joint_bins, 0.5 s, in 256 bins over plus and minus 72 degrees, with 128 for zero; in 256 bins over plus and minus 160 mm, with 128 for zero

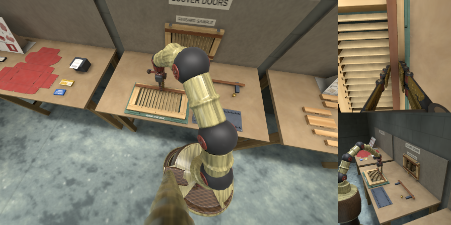R joints -34 34 22 76 0 48 124, 590 378 66, 0 0 -100, 100 0 0, 25. Torso joints 271. Base. Head 11 66. Camera 38 208 850, 40 7 -92, 19 -98 0

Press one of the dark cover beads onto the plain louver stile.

128 129 128 128 128 127 128 0 128 128 128 128 128 128
